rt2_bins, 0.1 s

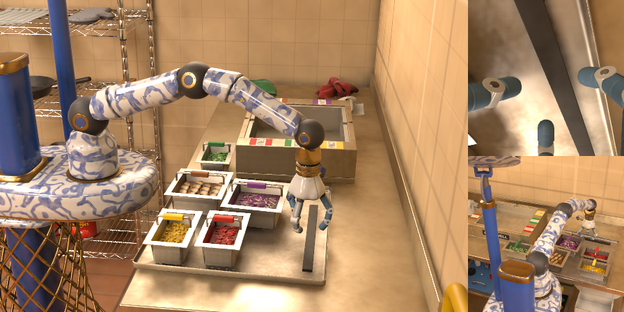R 668 -136 38, 0 0 -100, 61 -80 0, 58, tips 0 -34 136, 38 22 147, -30 17 137. Base. Camera 669 -1496 814, -12 91 -40, 99 13 -1

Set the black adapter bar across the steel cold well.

0 129 128 128 128 128 146 185 128 126 128 129 129 127 129 127 124 128 128 128
